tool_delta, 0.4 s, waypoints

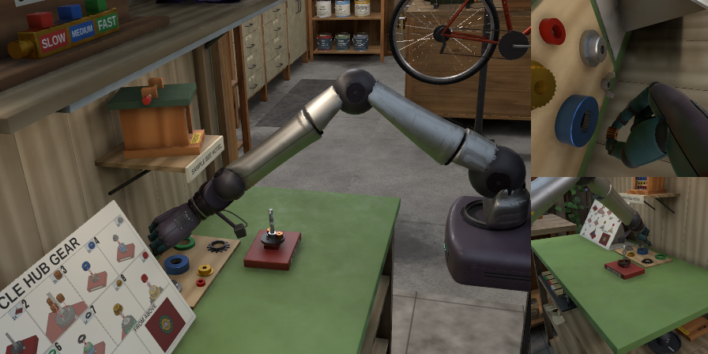R -300 713 1225, -61 68 40, -55 0 -84, 5, tips 15 30 124, 16 57 126, 7 44 68, -10 41 60, -21 40 55. Base. Camera 770, -3 40 91, 100 7 0

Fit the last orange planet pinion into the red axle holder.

R515473452543500539495t500505499i501494498m500500500r500500500l500499500 B500500500
